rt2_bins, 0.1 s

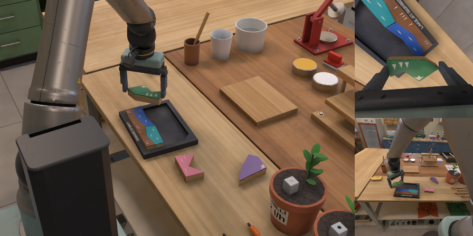R 403 -365 83, 1 0 -100, 69 73 0, 104. Base. Camera -683 117 889, 70 -38 -61, -48 -88 0

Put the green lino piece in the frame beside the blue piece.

0 109 127 127 128 129 92 37 128 128 128
